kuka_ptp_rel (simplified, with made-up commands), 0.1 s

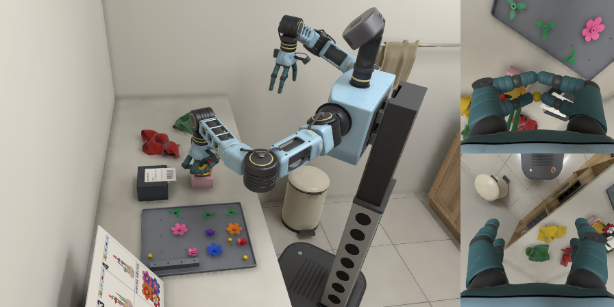R joints 99 24 -63 110 109 -115 2, 345 -51 1189, 0 0 -100, 0 100 0, 112, tips 19 -66 131, 19 66 131, -19 66 131, -19 -66 131. L joints 71 79 -72 109 -94 90 103, 430 378 982, 1 1 -100, 29 96 1, 0, tips 19 7 109, 19 -7 109, -19 -13 109, -19 13 109. Torso joints 733. Base. Camera -180 1256 1855, 40 -70 -59, -85 -53 6

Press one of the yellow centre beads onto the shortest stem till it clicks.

R: PTP_REL {A1 0.27, A2 -0.15, A3 0.15, A4 -0.33, A5 0.23, A6 -0.21, A7 -0.01}
L: PTP_REL {A1 3.02, A2 -2.27, A3 -2.30, A4 0.84, A5 0.54, A6 0.71, A7 4.81}
SET_torso({t1 -2.4})
